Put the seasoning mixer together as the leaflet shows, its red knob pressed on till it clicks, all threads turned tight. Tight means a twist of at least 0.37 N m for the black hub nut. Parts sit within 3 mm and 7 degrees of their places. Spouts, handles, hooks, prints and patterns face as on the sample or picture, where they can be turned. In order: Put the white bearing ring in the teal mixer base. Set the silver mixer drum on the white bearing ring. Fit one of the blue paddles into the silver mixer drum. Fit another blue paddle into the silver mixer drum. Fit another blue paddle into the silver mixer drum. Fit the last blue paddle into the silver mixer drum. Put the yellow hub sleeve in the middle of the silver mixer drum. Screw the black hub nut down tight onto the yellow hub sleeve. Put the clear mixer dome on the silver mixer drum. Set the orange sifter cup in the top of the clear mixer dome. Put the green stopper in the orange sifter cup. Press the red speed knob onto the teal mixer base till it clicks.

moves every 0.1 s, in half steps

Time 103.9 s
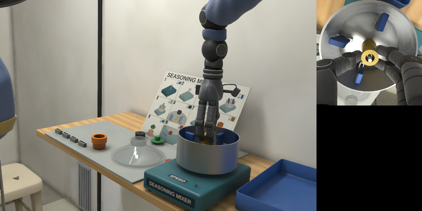C515 R543586511501600496459497409024t500475676i515522679m485521678e566452420

R498512500
R498504498
hold
hold
Rt500507498i500493498m500495499
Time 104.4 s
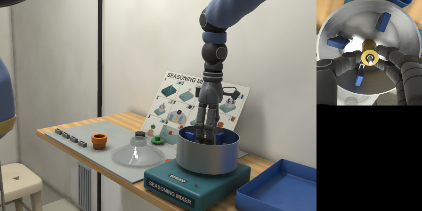C515 R543587512501600497459497409025t500474677i515523679m485522678e566453421

R496496499t500501500i500499500m500499500
Rt500498500i500501500m500501500
Rt500497500i500503500m500503500
Rt500497500i500504500m500504500
Rt500492500i500510500m500509500
Rt500485500i500516499m500516500
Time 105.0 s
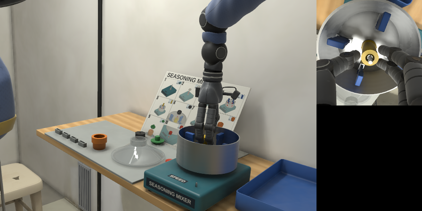C515 R543587512501600497459497409039t500468677i515530679m485528678e566453421

Rt500485500i500517499m500517500
Rm500513500
Ri500506500
hold
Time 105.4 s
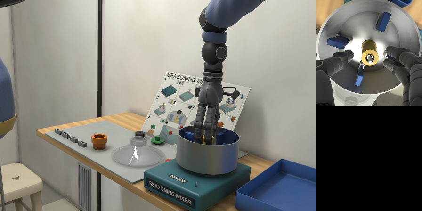C515 R543587512501600497459497409066t500455677i515544678m485543678e566453421

Rm500502500
Rm500502500
hold
Rm500502500
hold
Rm500502500
hold
R498490498m500503500
R498478498
R494454501m500501500
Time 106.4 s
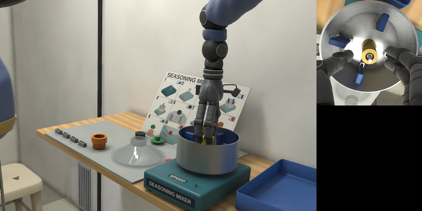C515 R543584511501600497459497409067t500455677i515544678m485545678e566453420

R493428506m500499500
R484420520500498500500e491464506
R472430541500494500500e484462538
R457456565498488500500e479472572
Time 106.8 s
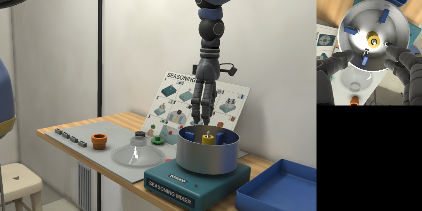C515 R539569518501600497462498408067t500455677i515544678m485544678e564445422

R444486589500486500500e475488598
R437512600500484500500e472502611
R437530600500484502500e468512612
R438538598502484502500e465518608
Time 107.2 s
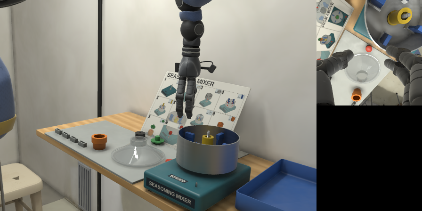C515 R526573540500600496473497404067t500455677i515544678m485544678e558443445

R438540596504482501500e461524607
R436542597504482501500
R436544597502484500500
R438542598504484499500
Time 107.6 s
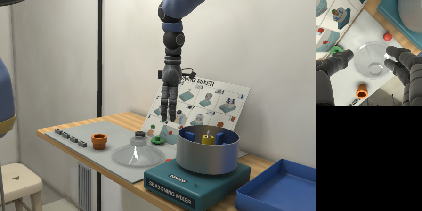C515 R513583561501600497486497401067t500455677i515544678m485544678e547448470

R438542598504484501500e444538597
R438544598504484501500e438538596
R438544598504484499500e431536594
R438542598504484499500
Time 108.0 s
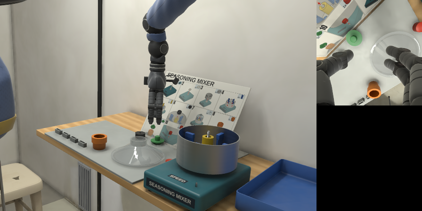C515 R499593583500600498498498400067t500455677i515544678m485544678e533455491

R436542599504484501500
R443542591504484501500
R450544579504486499500
R464538559504490499500
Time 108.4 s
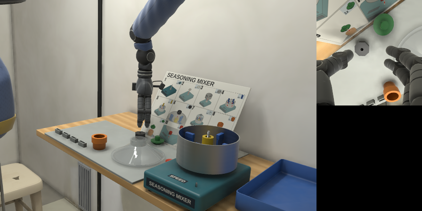C515 R487603603500600499510499400067t500455677i515544678m485544678e517465508

R479530535
R494518512502498500500
hold
R500498498
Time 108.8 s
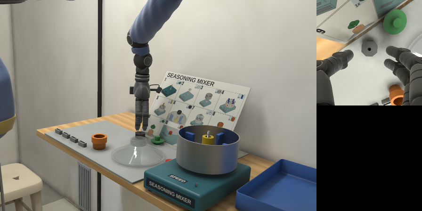C515 R486607606500600499511499401067t500455677i515544678m485544678e512469512

hold
hold
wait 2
R500498498
hold
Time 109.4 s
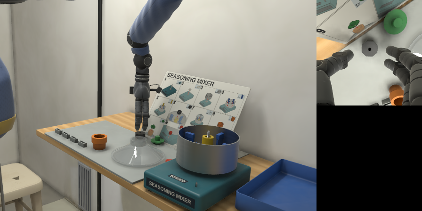C515 R486607606500600500511500401067t500455677i515544678m485544678e512469512

hold
hold
R498512500t500505500i500495500m500495500
R498528500
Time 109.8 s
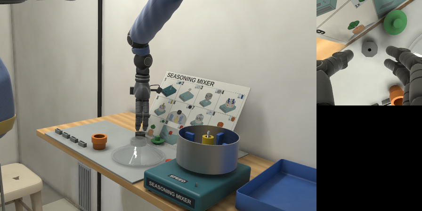C515 R486608606500600500511500401065t500456677i515543678m485544678e512470513

R498540500t500505500i500495500m500495500
R498540500t500505500i500494500m500495500
R498532500t500506500i500494500m500495500
R496520499t500506500i500494500m500495500
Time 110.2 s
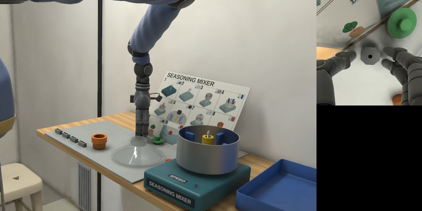C515 R487617606499600499511499401052t500463677i515536679m485537678e510476514

R495508497t500506500i500494500m500495500
Rt500506500i500494500m500495500
Rt500506500i500494500m500495500
Rt500506500i500494500m500495500
